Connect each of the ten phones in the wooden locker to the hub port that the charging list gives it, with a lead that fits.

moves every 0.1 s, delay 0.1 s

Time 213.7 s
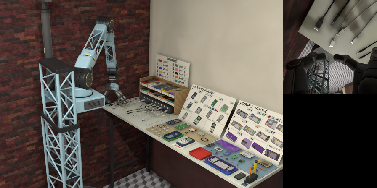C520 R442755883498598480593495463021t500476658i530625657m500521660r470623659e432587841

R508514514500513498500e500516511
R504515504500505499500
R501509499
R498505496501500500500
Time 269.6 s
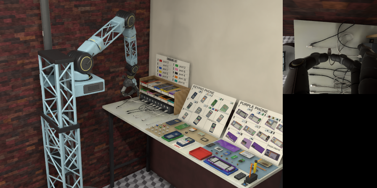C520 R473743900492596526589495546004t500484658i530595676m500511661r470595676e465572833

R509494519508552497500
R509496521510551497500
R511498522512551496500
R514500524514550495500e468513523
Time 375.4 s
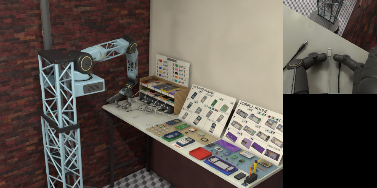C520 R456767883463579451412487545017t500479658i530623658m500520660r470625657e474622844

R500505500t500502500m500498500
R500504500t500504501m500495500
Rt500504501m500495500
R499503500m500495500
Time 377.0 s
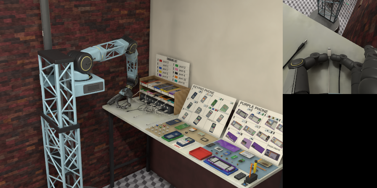C520 R456767883463579451412487545005t500483657i530608670m500511660r470617663e474623844

R500502499t500508496i500492504m500487492r500492506
R500500499t500509496i500494503m500486491
R500497500i500495502m500485491
R500494499i500495502r500492506
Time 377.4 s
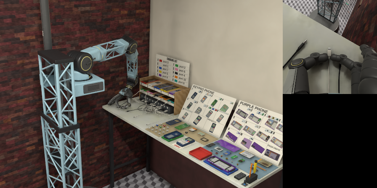C520 R456767883463579451412486545004t500483658i530600674m500511660r470615665e474622844

R500490499500505497500t500510495i500495502r500492505
R501484499502514492500r500494504
R503476502503526488500t500507496i500498501m500489494r500496503
R504470503504537484500t500506496m500491495r500495503
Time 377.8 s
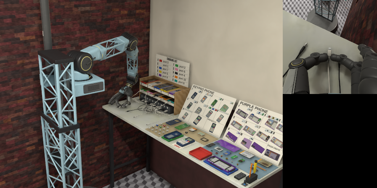C520 R457763883463582457417492555004t500483658i530595676m500511660r470607671e475617843

R506468505504545483500t500508496m500489494r500497502
R507468507504548484500t500508495m500487493r500499500
R509470509504550487500t500509494m500486492r500500499e490444484
R510472511503550489500t500510494m500485491r500499500
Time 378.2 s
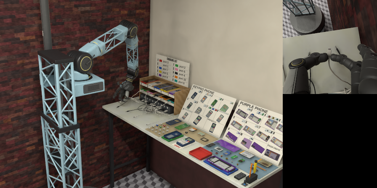C520 R459751886465592484464503593004t500483658i530594676m500511660r470604673e475592836

R511474513503551491500r500496502
R511476514503551492500r500494503
R512477515503551494500
R512478515503551495500
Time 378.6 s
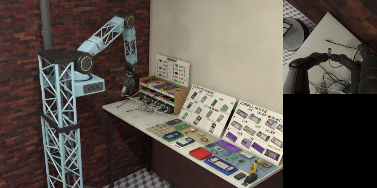C520 R464741892476597509534500594004t500484658i530594676m500511660r470599675e468574832

R513479517504551496500r500497501
R514481518505551497500
R515482520507551498500
R516484521508551498500
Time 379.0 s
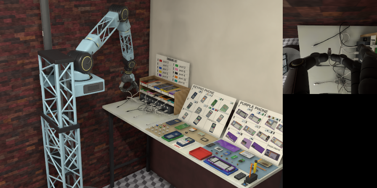C520 R471732900496596527591493540004t500484658i530594676m500511660r470595676e456562832

R516485522510551497500
R517487523512550497500
R520489525514549496500
R523491528516549496500
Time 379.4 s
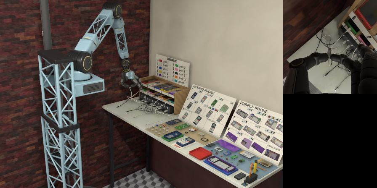C520 R478727908519592535597489478004t500484658i530594676m500511660r470595676e447560835

R524495529517546495500
R525499529517539495500
R527502527513528495500
R528505526508514497500
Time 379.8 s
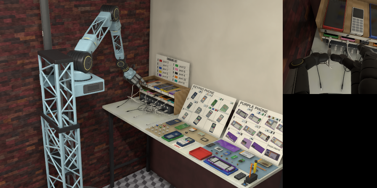C520 R491725919547581534564496423004t500484658i530594676m500511660r470595676e442567842

R523505523
R516504515
R508501508
R503500504t500508495m500489495r500498501
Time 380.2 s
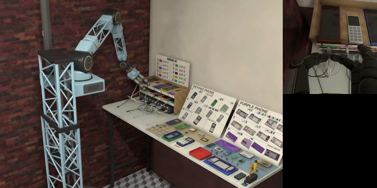C520 R498727926549580534561497420004t500484658i530594676m500511660r470595676e444572845

R502500503t500505496i500499500m500494497
R502500502
hold
Ri500501500m500493496r500501500
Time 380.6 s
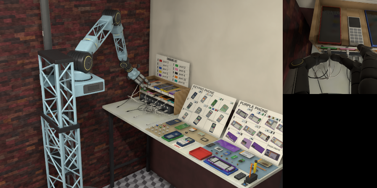C520 R499727927549580535561497421004t500484657i530593676m500512661r470594677e444573845

hold
hold
R502499502498502499500e496502503
R504498504497504498500t500504498m500491495e491504506
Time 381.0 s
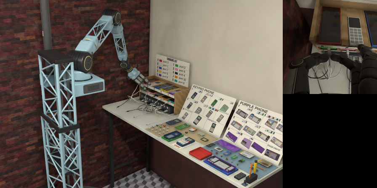C520 R499726927550580534560496420004t500484657i530594676m500512661r470595677e444573845

R504499505497503498500t500505498m500490495e492505506
R504500504t500504498m500491495e496504504
hold
R503500501
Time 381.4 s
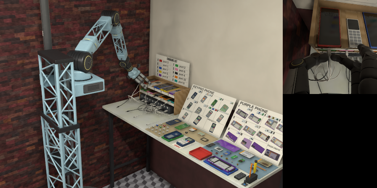C520 R501726928552580530558493419004t500484657i530594676m500512661r470595677e442575847

hold
R501500501
hold
R501499500
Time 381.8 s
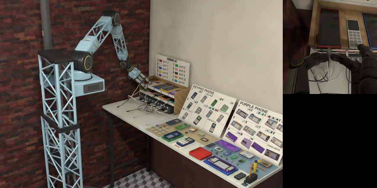C520 R501726929552580530558493419004t500484657i530594676m500512661r470595677e442575847

R501499500
R501498501
R501498501
R502498501
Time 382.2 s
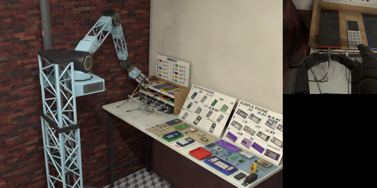C520 R501726929552580530558493419004t500484657i530594676m500512661r470595677e442575847

hold
R502500501m500490494
Rt500506497m500488493
Rm500487492
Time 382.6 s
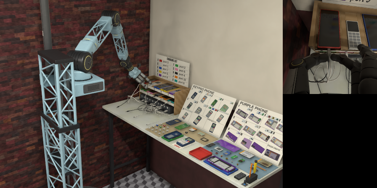C520 R502726929552580530558493419004t500484657i530594676m500512661r470595677e442575847

Rt500508496m500485491
Rt500509495m500483489
Rt500510494m500482488
Rt500513492m500477484
Rt500514492m500476483
R501499501m500474482
R502500502500501500500t500515492
R503500503500502500500
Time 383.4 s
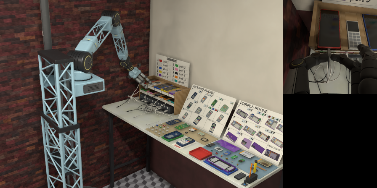C520 R502726929552580530558493419004t500484657i530594676m500512661r470595677e442575847

R504500503500503500500
R505500504500503500500
R505500504
R506500504500501500500
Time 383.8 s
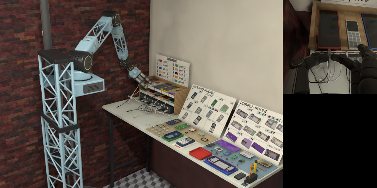C520 R502726930553580528555493417004t500485658i530594676m500512661r470595677e443576847

R506500504
hold
hold
R502500502
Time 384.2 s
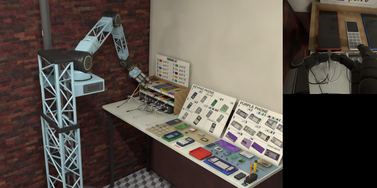C520 R503726930553580528555493417004t500485658i530594676m500512661r470595677e444576847

R500500500t500511493m500480487
Rt500504498m500492496
Rt500499500m500501500
hold
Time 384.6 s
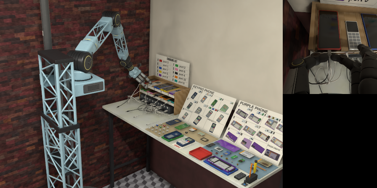C520 R503726930553580528555493417004t500484658i530594676m500512661r470595677e443576847

Rt500499500
Rt500498500m500502500
Rt500496500m500504500
Ri500511494m500505499r500511494
Rt500498500i500519489r500517491
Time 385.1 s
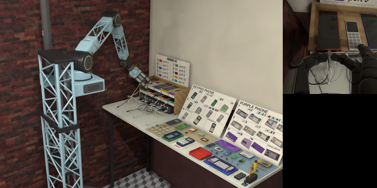C520 R503726930553580528555493417010t500482658i530595676m500515661r470595676e443576847

Ri500520488m500502499r500522486
R499499499i500518488r500517487
R496497497t500499500i500512491m500501500r500509493
R491493494t500501500i500508494m500499500r500507494
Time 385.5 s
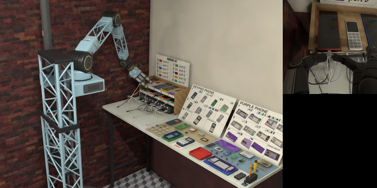C520 R503726930553580528555493417014t500480658i530616664m500517660r470616664e443576847

R484487486m500499500r500505496
R478483477499500500500i500502498
R472482463498498500500
R469484454496495500500i500501499
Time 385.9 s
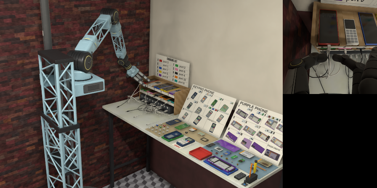C520 R495720924553580528555493417012t500481658i530623658m500517660r470625657e438566843

R476490458490484499500i500504496e486470484
R486496470484472498500e491480488
R493502480480465497500e495487491
R494503483481463498500e496490493
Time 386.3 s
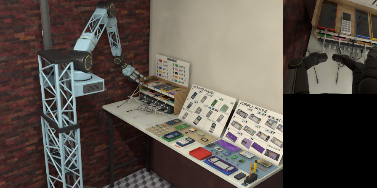C520 R487717909547583529575480437012t500481658i530622659m500517660r470625657e434557838

R493502483482462498500e491491496
R494503481482459498500e486493499
R494505481482455499500
R495507480483452499500
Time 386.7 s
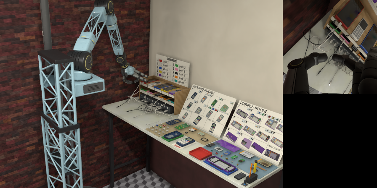C520 R483718903533590530594468492012t500481658i530622659m500517660r470625657e430554837

R495507481485451500500
R496509480487450501500
R497509482488450502500
R496511483490449503500e530506494
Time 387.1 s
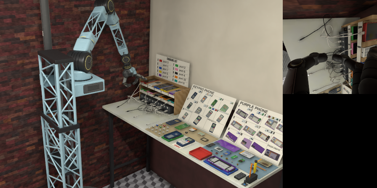C520 R481721895513595527576473559012t500481658i530622659m500517660r470625657e438553834

R496513483491449504500e529511497
R496516483491449505500e532516498
R498517484492450507500e531521501
R497520485491451509500e529528506
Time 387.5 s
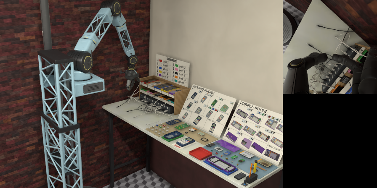C520 R478727888492598516519486597012t500481658i530622659m500517660r470625657e449559833

R497524485490451511500e526536512
R496529487488451513500e522547520
R496533488487454515500e517556525
R496535490485461515500
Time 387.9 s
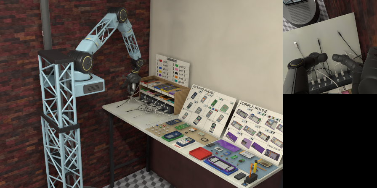C520 R476736882473596490454496588012t500481658i530622659m500517660r470625657e458576840

R496535493484467513500
R497533496484473511500
R496533497485479510500
R498526498489487506500
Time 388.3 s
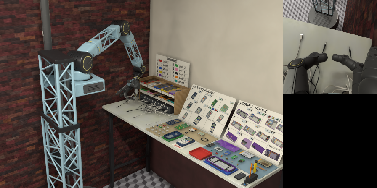C520 R474747879467586461422499563012t500481658i530622659m500517660r470625657e459595848

R499517498
R499508500
R499505499
R500503500
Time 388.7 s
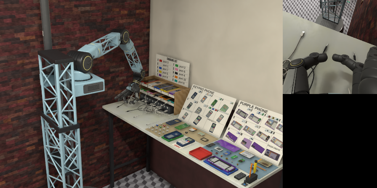C520 R474755878468580449416500553012t500481658i530622659m500517660r470625657e459609852

R500502500
hold
hold
hold
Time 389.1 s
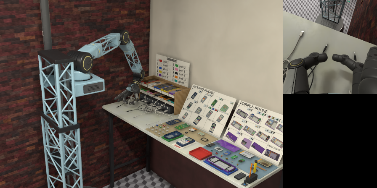C520 R474756878468580449416500554012t500481658i530622659m500517660r470625657e459609852

R497509494
R494518489
R494520489
R497515495
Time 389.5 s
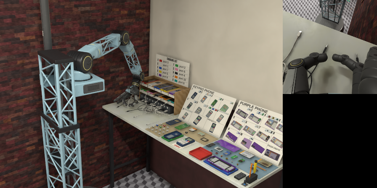C520 R472761875468580449416500554012t500481658i530622659m500517660r470625657e459612852

R499510498
R500508498
R503504497e499501500
R506501494e501499499
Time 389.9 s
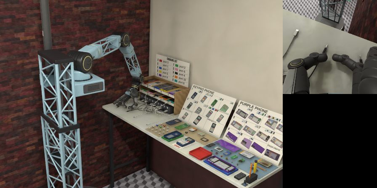C520 R472765874468580449416500554012t500481658i530622659m500517660r470625657e459614852

R510499491r500501499e504498498
R512500488e507499497
R514500487r500499501
R514500486
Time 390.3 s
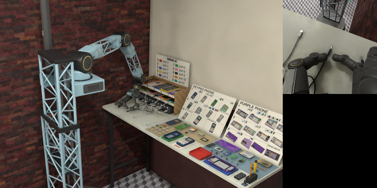C520 R476765870468580449416500554012t500481658i530622659m500517660r470626655e462614851

R514499487r500499501
R513500488r500499501
R511500490
R509500491r500499501
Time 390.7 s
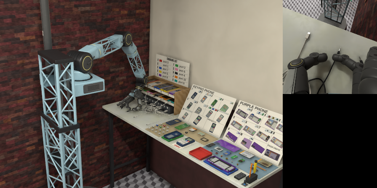C520 R481765865468580450416500554012t500481658i530622659m500517660r470626656e464613849

hold
hold
R500500500
hold
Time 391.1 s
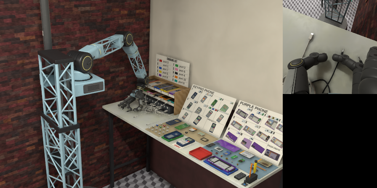C520 R483765864468580450416500554012t500481658i530622659m500517660r470625656e466612848

hold
R499495501
R497490503500499500500r500499500
R492484510501497498500
